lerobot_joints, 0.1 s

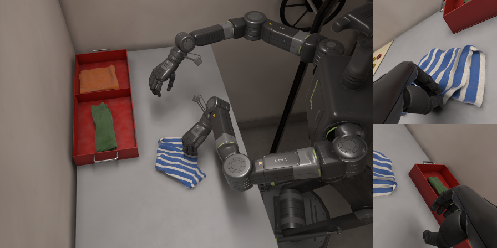R joints 86 38 -86 67 106 -46 -28, 644 -165 137, 11 13 -98, 64 75 17, 40, tips 15 19 124, 21 74 125, 4 75 125, -12 74 121, -27 77 109. L joints 74 10 -90 87 36 -108 118, 512 41 28, 6 6 -100, -71 -70 -9, 0, tips 15 -39 125, 21 -53 126, 4 -53 126, -13 -47 122, -27 -48 109. Torso joints 310. Base. Camera 439 856 1234, 6 -61 -79, -99 -11 0
{"right_j1.pos": 86.5, "right_j2.pos": 37.5, "right_j3.pos": -85.7, "right_j4.pos": 66.8, "right_j5.pos": 106.0, "right_j6.pos": -46.0, "right_j7.pos": -28.4, "right_grip.pos": 42, "right_thumb_x.pos": 15.1, "right_thumb_y.pos": 19.1, "right_thumb_z.pos": 124.3, "right_index_x.pos": 21.0, "right_index_y.pos": 74.2, "right_index_z.pos": 125.3, "right_middle_x.pos": 4.3, "right_middle_y.pos": 74.5, "right_middle_z.pos": 125.1, "right_ring_x.pos": -12.4, "right_ring_y.pos": 74.3, "right_ring_z.pos": 121.2, "right_little_x.pos": -27.4, "right_little_y.pos": 76.6, "right_little_z.pos": 109.4, "left_j1.pos": 74.0, "left_j2.pos": 9.7, "left_j3.pos": -90.1, "left_j4.pos": 86.8, "left_j5.pos": 36.2, "left_j6.pos": -107.5, "left_j7.pos": 117.9, "left_grip.pos": 0, "left_thumb_x.pos": 15.0, "left_thumb_y.pos": -39.0, "left_thumb_z.pos": 125.1, "left_index_x.pos": 21.5, "left_index_y.pos": -52.8, "left_index_z.pos": 126.1, "left_middle_x.pos": 4.0, "left_middle_y.pos": -52.8, "left_middle_z.pos": 126.0, "left_ring_x.pos": -12.6, "left_ring_y.pos": -47.1, "left_ring_z.pos": 122.2, "left_little_x.pos": -27.2, "left_little_y.pos": -48.5, "left_little_z.pos": 109.3, "t1.pos": 310.3, "forward.pos": 0.0, "left.pos": 0.0, "turn_left.pos": 0.0}

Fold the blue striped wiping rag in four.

{"right_j1.pos": 86.5, "right_j2.pos": 37.5, "right_j3.pos": -85.7, "right_j4.pos": 66.8, "right_j5.pos": 106.0, "right_j6.pos": -46.0, "right_j7.pos": -28.4, "right_grip.pos": 42, "right_thumb_x.pos": 15.0, "right_thumb_y.pos": 19.2, "right_thumb_z.pos": 124.3, "right_index_x.pos": 21.1, "right_index_y.pos": 74.0, "right_index_z.pos": 125.3, "right_middle_x.pos": 4.4, "right_middle_y.pos": 74.7, "right_middle_z.pos": 124.9, "right_ring_x.pos": -12.3, "right_ring_y.pos": 74.4, "right_ring_z.pos": 121.2, "right_little_x.pos": -27.5, "right_little_y.pos": 76.3, "right_little_z.pos": 108.7, "left_j1.pos": 74.4, "left_j2.pos": 9.4, "left_j3.pos": -90.2, "left_j4.pos": 86.7, "left_j5.pos": 36.0, "left_j6.pos": -108.3, "left_j7.pos": 117.9, "left_grip.pos": 0, "left_thumb_x.pos": 20.9, "left_thumb_y.pos": -82.3, "left_thumb_z.pos": 100.1, "left_index_x.pos": 18.5, "left_index_y.pos": -28.4, "left_index_z.pos": 113.9, "left_middle_x.pos": 5.0, "left_middle_y.pos": -39.4, "left_middle_z.pos": 118.6, "left_ring_x.pos": -12.5, "left_ring_y.pos": -47.2, "left_ring_z.pos": 122.0, "left_little_x.pos": -27.1, "left_little_y.pos": -49.2, "left_little_z.pos": 109.2, "t1.pos": 310.4, "forward.pos": 0.3, "left.pos": -0.1, "turn_left.pos": 0.0}
